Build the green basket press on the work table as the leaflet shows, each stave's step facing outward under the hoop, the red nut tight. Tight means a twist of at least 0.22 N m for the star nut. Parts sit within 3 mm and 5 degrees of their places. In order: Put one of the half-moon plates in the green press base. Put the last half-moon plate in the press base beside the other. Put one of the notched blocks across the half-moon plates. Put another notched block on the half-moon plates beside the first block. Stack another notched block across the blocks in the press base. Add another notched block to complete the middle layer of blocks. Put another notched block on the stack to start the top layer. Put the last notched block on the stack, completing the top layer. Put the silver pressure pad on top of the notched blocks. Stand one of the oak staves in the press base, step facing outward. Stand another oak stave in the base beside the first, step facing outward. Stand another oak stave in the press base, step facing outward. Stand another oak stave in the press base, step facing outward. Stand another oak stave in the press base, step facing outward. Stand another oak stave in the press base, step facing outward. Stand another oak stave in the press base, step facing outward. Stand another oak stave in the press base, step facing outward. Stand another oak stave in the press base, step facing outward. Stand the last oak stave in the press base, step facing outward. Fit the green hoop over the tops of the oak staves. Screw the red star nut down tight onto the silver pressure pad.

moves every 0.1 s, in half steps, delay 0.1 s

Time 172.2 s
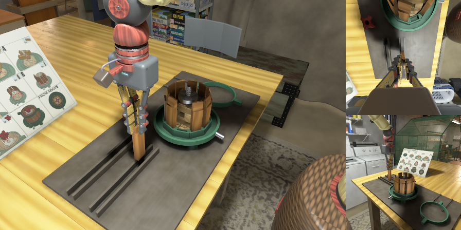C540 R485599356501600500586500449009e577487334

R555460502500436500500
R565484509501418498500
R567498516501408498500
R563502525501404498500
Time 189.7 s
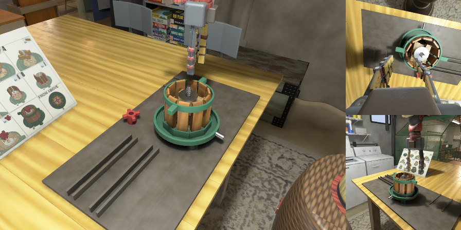C540 R519587411502600505475505403063e595484345

R400500486497406503500
R400500486495404502500
R401508484496404500500
R401532484497406501500
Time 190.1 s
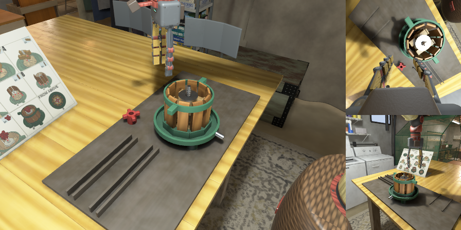C540 R499587408500600502535502406063e582489350

R403560485497410501500
R417588486497422501500
R435606489497438501500
R460608493499460502500
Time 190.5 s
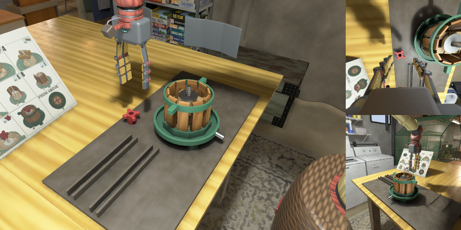C540 R476602405501600499588498453063e565500356

R481598494501478503500
R496574499
R504552500501498503500
R504530500
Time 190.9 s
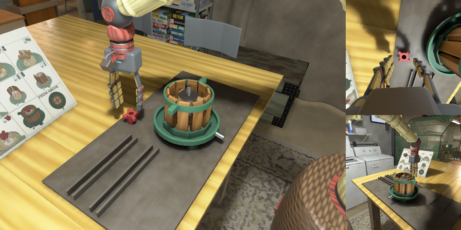C540 R471620404501600499594498467063e556509359

R502516501499500502500
R502506501
hold
hold
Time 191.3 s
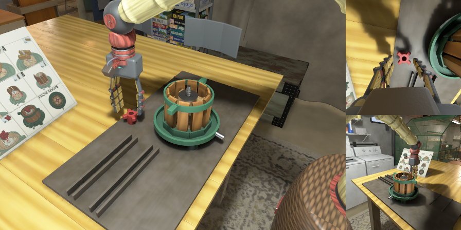C540 R471623404500600498594499467063e555510359

hold
hold
Re510546496
R504500500
Re511544494
R504498500
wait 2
R504506501
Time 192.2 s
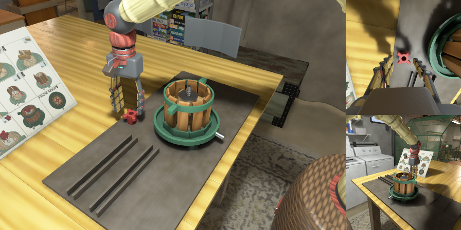C540 R471623404500600498594499467063e555510359

R503514503502502501500
R503524503
R504528501500500500468
R504524500
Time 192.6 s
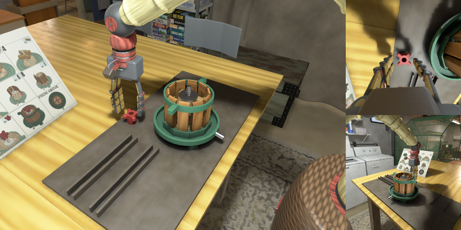C540 R471626404500600499594499466063e555511360

R503514499
R503506499
R504502500
hold
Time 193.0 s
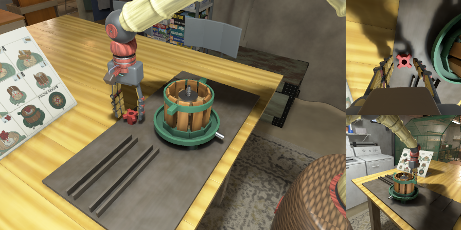C540 R471629404500600499594499466060e554513360

hold
hold
hold
R503494499
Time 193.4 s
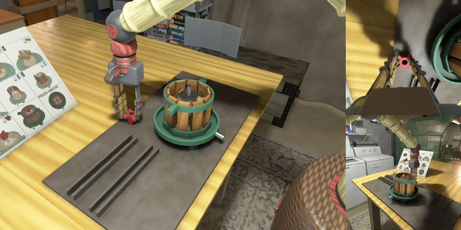C540 R471629404500600499594499466042e554513360

R504484500
R504458501502498501500
R508432501500496500500
R520406497500484500500
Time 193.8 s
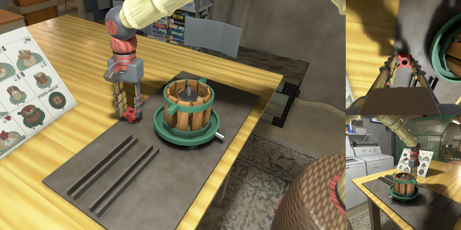C540 R471625404500600499594499467042e555511359

R537392493500466500500
R558386491500444500500
R576388487498428499500
R586396485498416499500
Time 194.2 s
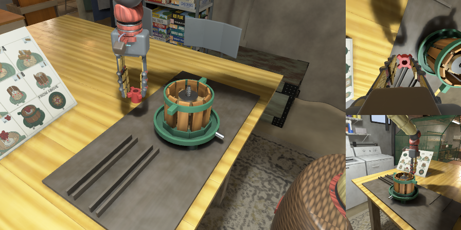C540 R478603403500600500600500491042e566499355

R589406482498410499500
R590434480499410497500
R589462482501410498500
R586484483500412500500
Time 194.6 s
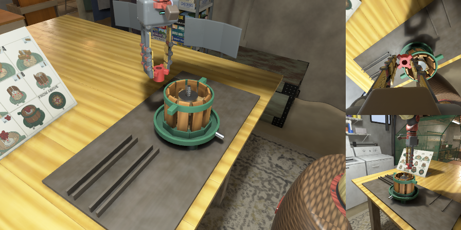C540 R497584399500600498585501553042e584487347

R582494483498418499500
R568500486499432497500
R551502490501448498500
R533502494501466498500
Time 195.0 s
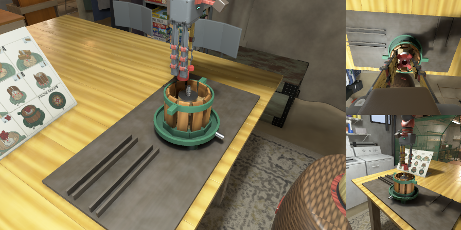C540 R514582395500600498540502592042e596482340

R519502497498482499500
R509502499
R504506500500498500500
R504510500
